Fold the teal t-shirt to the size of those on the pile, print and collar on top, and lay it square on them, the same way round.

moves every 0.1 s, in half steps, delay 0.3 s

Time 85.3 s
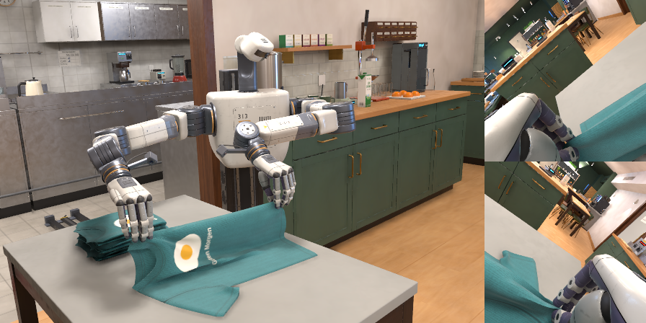C514 R442600482518595474554468422001t516531623i521547625m505546625r488547622l472549609e398569591 L519604534517596476445530578000t516468623i521453625m504457623r488454622l472451609e574558600

R481526525 L478528527498500498500
R481524523498498498500 L480524527
R481526525500498500500 L481524525
R481526523 L480522527500498500500
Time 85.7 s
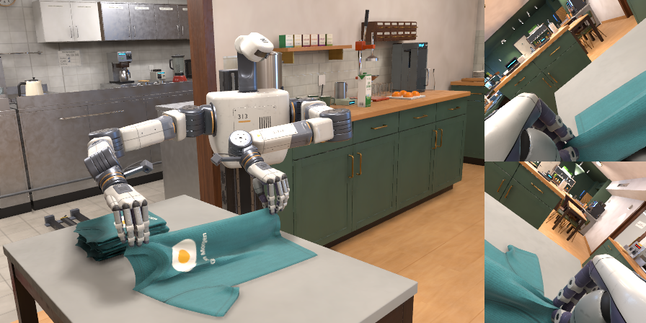C514 R439605487521593470554464424000t516531623i521547625m505546626r488547622l472549609e392571597 L516610539519594473445533577000t516467623i521453625m504457623r488454622l472451609e571565599

R483524521504500502500 L478522527502498502500
R483526521506500504500 L478520529
R485524521506500504500 L480518527
R483524521506498504500 L480518529504500502500
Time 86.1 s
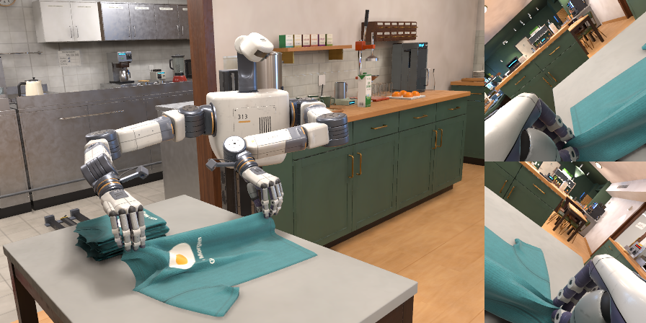C514 R436609491522593470554463425000t516531623i521547625m505546626r488547622l472549609e388573601 L512614544520594472445534576000t516467623i521453625m504457623r488454622l472451609e569568599

R483522521506498504500 L480518527
R483522521506500504500 L478516527504500502500
R485522521506500504500 L481514525504500502500e486508501
R483520521506500504500 L482514525504498502500e488508501
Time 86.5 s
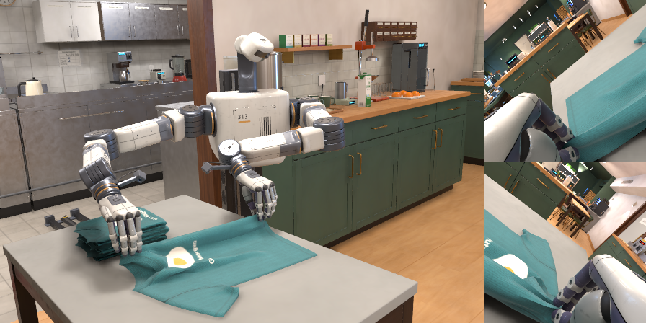C514 R432614496519594473555467424000t516531624i521547625m505546626r488547622l472549609e386573604 L508618549519595474444532576000t516467623i521453625m504457623r488454622l472451609e566571599

R485520521506498504500 L482512525504498502500e488508501
R485520521506500504500 L483514523506500502500e490512501
R485518519508500504500 L483510521506500504500e492510502
R485516519508500504500 L485510519506500504500e494510502
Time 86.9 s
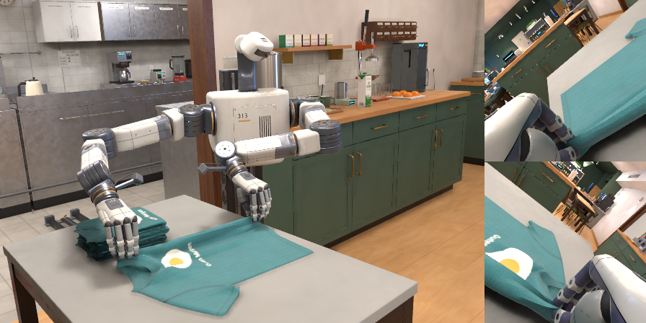C514 R429618500517596476557471423001t516531624i521547625m505546626r488547622l472549609e384572607 L505621554517596476443530577000t516467623i521453625m504457623r488454622l472451609e563573599

R489514517508498504500 L485508519506498504500e492510502
R489514515506500504500 L485508517e492510502
R489512515506500504500 L487508517504500504500e492504500
R487512515506500504500 L489506515504500504500e494504500
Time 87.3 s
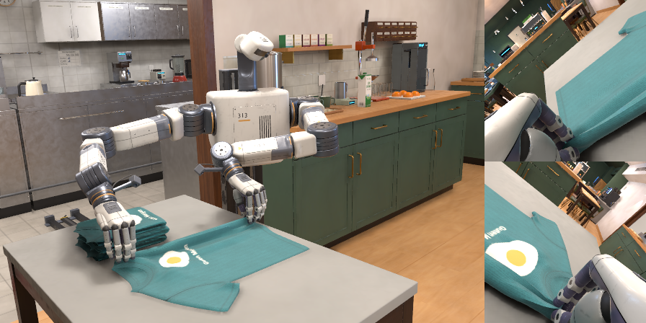C514 R426622504514597481557476422001t516531624i521547625m505546626r488547622l472549609e382572609 L501623559515597479443526578000t516468623i521453625m504457623r488454622l472451609e561575599

R489508513506500504500 L491504514504500502500e496508502
L493502510504500502500e496508502
Le498500500
R500502500
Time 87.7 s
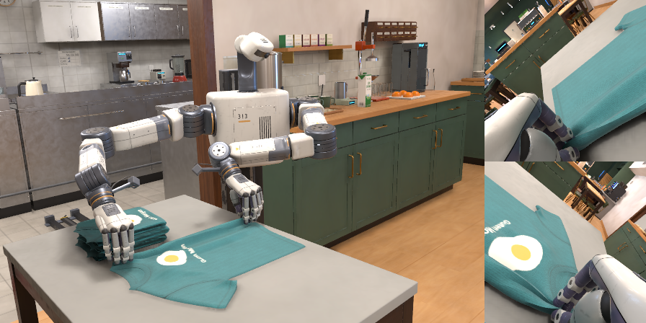C514 R424624507511598484558481421001t516531624i521547625m505546626r488547622l472549609e381572610 L499624562513597482442522578000t516468623i521453625m504457623r488454622l472451609e560576600

hold
R500500500
hold
hold
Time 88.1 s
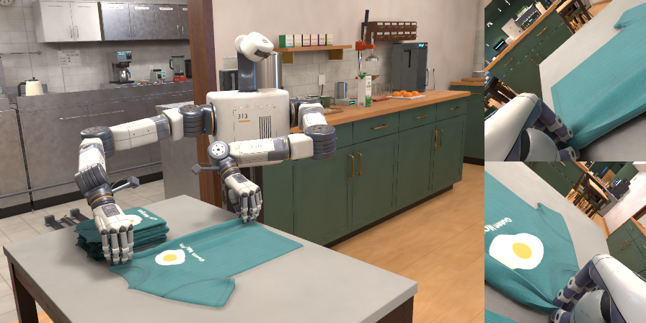C514 R423625508510598486558483421001t516531624i521547625m505546626r488547622l472549609e381572610 L498625563512598483442521578000t516468623i521453625m504457623r488454622l472451609e559577600

Rt504536483i497482490m500492494r500503500l499503501 Lt503465483i498518490m501504497r500497500l499497501
Rt501517494i500504501m499509500r499510501l498511502 Lt501485494i500499499m500488501r499485502l497489502
Rt500492500i500523501m499523501r498527501l498523501 Lt499509501i500477502m499473503r499475502l498477501
Rt499481501i500526501m499525501r499528500l501528499 Lt499520501i500474501m499472502r500477500l501474499
Rt499474502i499523499m500518499r501519499 Lt498525502i499473499m500481500r501481498l502483499
Rt499487501i499514499m500513499r502509499 Lt499513501i500486499m500487500l501490499
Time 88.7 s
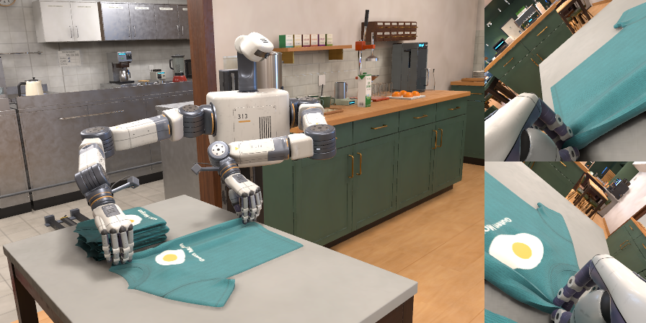C514 R423625508510598486558483421001t516533623i522549625m505550625r487551622l471553610e381572610 L498625563512598483442521579000t516466623i521451625m505453623r487448623l471447610e559577600

Rt500495500i500506499m500507499l501503499 Lt500503500m500493500l501495499
Ri500502500
Rt500501500 Li500501500
hold
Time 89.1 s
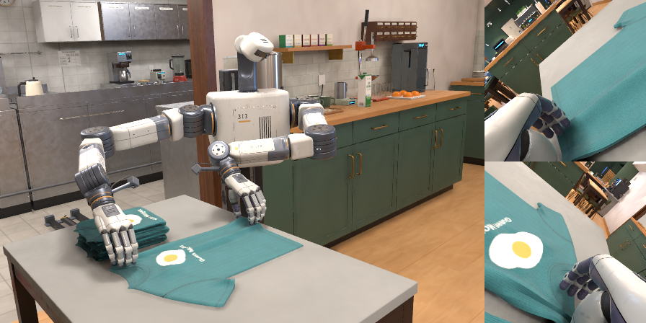C514 R423625508510598486558483421048t515513624i521577625m504576625r487578622l472580610e381572610 L498625563512598483442520579049t515487624i521421625m504424625r487422622l471421610e559577600

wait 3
R500498500 L500498500
hold
hold
R500494500 L500494500
R500484500 L500484498
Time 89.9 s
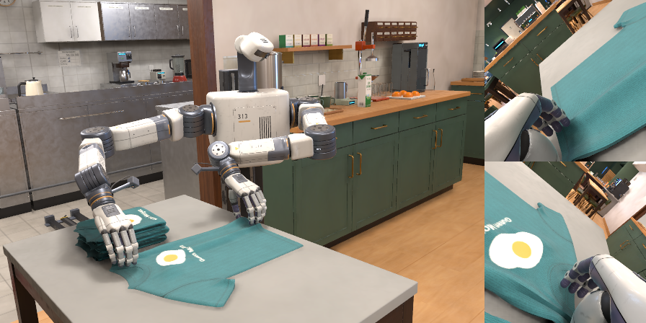C514 R423625508510598486558483421051t515514624i521580625m504580625r488580622l472581609e381572610 L498625563512598483442520579050t515486624i521421625m504421625r488420622l472418609e559577600

R500474500 L500474498
R500470500 L502470498
R502468498 L502468498
R502468496 L502470498e500478498
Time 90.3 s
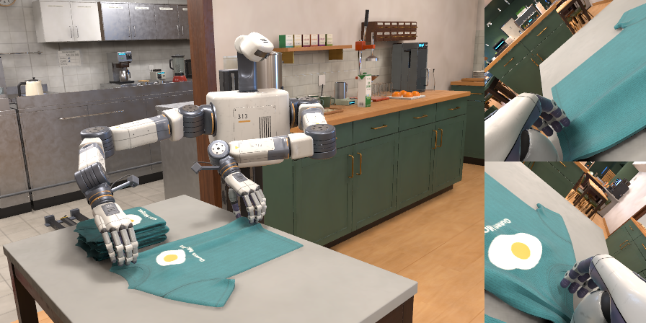C514 R423623508510598486558483421051t515514624i521580625m504580625r488580622l472581609e381572611 L498623563512598484442520579050t515486624i521421625m504421625r488420622l472418609e560576600

R504470494 L502472496e500476498
R504474494 L502476496e502478498
R506480492502500502500 L506480492502500502500e506482498
R511484487504500504500 L509482488504500502500e514480499
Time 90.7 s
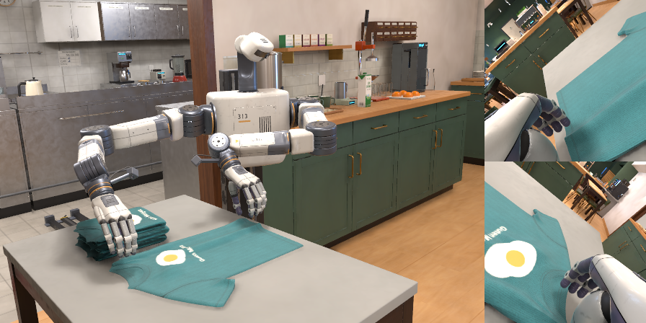C514 R423618507510598486559483421051t515514624i521580625m504580625r488580622l472581609e381570611 L498618563512598483442520579050t515486624i521421625m504421625r488420622l472418609e560573599

R515484481506498504500 L513482481508500504500e518472499
R519486475508498506500 L517486477510500507500e520468497
R524486471510498507500e533492456 L520486473512498509500e526470500
R526488469512500509500 L522488471513498511500
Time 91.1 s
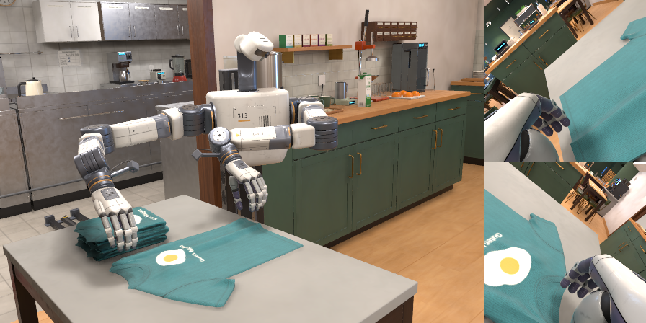C514 R424613506509599487559484421051t515514624i521580625m504580625r488580622l472581609e382569609 L499613561511598485441519579050t515486624i521421625m504421625r488420622l472418609e561569599

R528486466512500509500 L522486467513500511500e528472504
R528492468510500509500 L526492467512500509500e524478501
R528496466508500506500 L526494465508500506500e520484501
R526498467 L524496467506500504500e516498501
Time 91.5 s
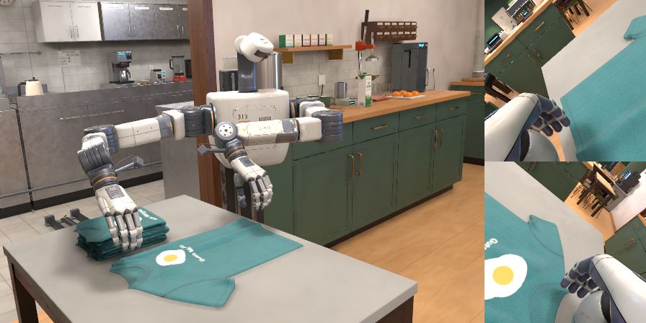C514 R428611501505600493560491421051t515514624i521580625m504580625r488580622l472581609e388568601 L502611557506599492440511579050t515486624i521421625m504421625r488420622l472418609e565564599

R526500469 L522500469e512502501
R524500469 L522500469e510500501
R524500469 L522500469e508496500
R524504471 L522504471
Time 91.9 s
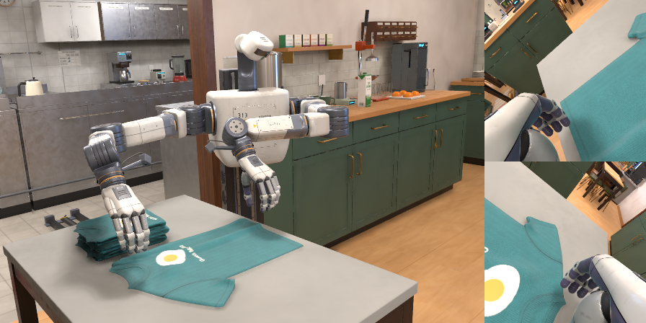C514 R433610495501600498560498420051t515514624i521580625m504580625r488580622l472581609e396566592 L507610551502600498440503580050t515486624i521421625m504421625r488420622l472418609e570561599

R524504471 L522504471
R524502471 L520504471
R522504473 L520504473
R521506477 L519506475
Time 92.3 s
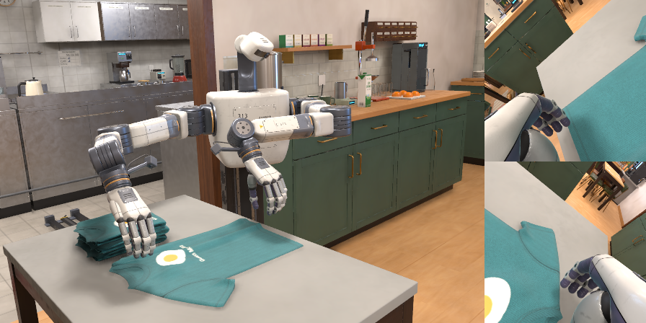C514 R438610490501600498560498420051t515514624i521580625m504580625r488580622l472581609e403567587 L511610545502600498440502580050t515486624i521421625m504421625r488420622l472418609e572561599

R519506479 L517506477
R517506481 L515506479
R513504485 L511504485
hold
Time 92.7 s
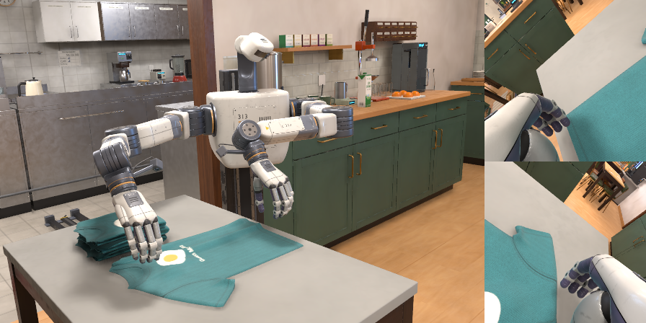C514 R442611484501600498560498420051t515514624i521580625m504580625r488580622l472581609e410567583 L514611540501600498440502580050t515486624i521421625m504421625r488420622l472418609e573561600

hold
R498500500
hold
R500502498 L500502500
